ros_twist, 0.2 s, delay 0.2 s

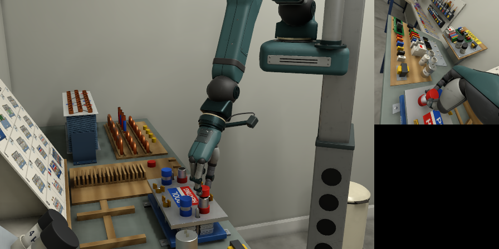R 178 611 119, 0 0 -100, 22 98 0, 12, tips 15 29 124, 15 66 125, 6 44 63. Base. Camera -93 1444 526, 34 -90 -28, -94 -35 0

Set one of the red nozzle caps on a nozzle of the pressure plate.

twist: {linear: {x: 0.001, y: 0.003, z: -0.036}, angular: {x: 0.05, y: -0.04, z: 0.00}}
gripper: {position: 0.000}
thumb: {thumb_x: 0.000, thumb_y: 0.000, thumb_z: 0.000}
index: {index_x: 0.000, index_y: 0.000, index_z: 0.000}
middle: {middle_x: 0.000, middle_y: 0.000, middle_z: 0.000}
cmd_vel: {linear: {x: 0.000, y: 0.000}, angular: {z: 0.00}}
